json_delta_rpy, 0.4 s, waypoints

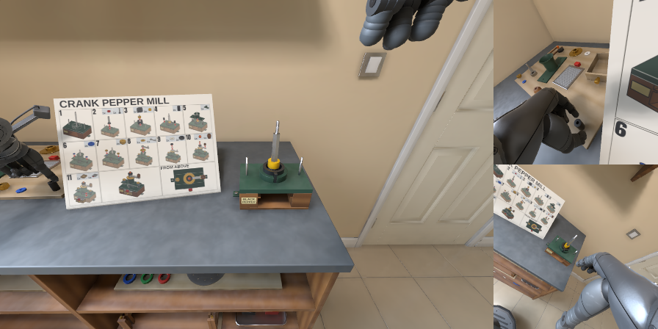R 304 -87 385, -3 0 -100, 100 0 -3, 96, tips 15 -12 123, 21 106 124, 4 106 125, -13 107 122, -28 104 102. L 648 572 67, 22 -13 -97, -49 -87 0, 16, tips 15 -25 124, 15 -68 126, 6 -43 74, -10 -40 66, -22 -40 59. Base. Head 0 17. Camera 216 2 366, 85 0 -52, 0 -100 0

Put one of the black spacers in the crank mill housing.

{"right": {"position": {"x": -0.5, "y": 0.1, "z": 0.2}, "thumb": {"thumb_x": -0.1, "thumb_y": 0.0, "thumb_z": 0.0}}, "left": {"position": {"x": -0.1, "y": 14.0, "z": -21.5}, "rotation": {"roll": -0.1, "pitch": 0.0, "yaw": 0.5}, "grip": 0.17, "thumb": {"thumb_x": 0.2, "thumb_y": 0.3, "thumb_z": 0.0}, "index": {"index_x": -0.1, "index_y": 0.3, "index_z": -0.1}, "middle": {"middle_x": 0.4, "middle_y": -0.3, "middle_z": 0.1}, "ring": {"ring_x": 0.0, "ring_y": 0.0, "ring_z": 0.2}, "little": {"little_x": 0.2, "little_y": 0.1, "little_z": -0.8}}, "base": {"forward": 0.0, "left": 0.1, "turn_left": 0.0}, "head": {"pan": 0.1, "tilt": 0.2}}
